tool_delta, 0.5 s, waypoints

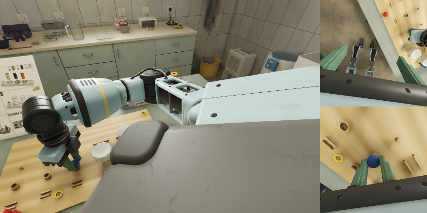R -274 460 272, 2 100 0, 7 0 100, 26. L -300 186 60, 0 100 0, 34 0 94, 110. Base. Head -70 40. Camera 504, 0 64 77, 100 0 0

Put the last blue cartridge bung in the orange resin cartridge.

R457567447500500500494 L500500500 B500500500 E500500
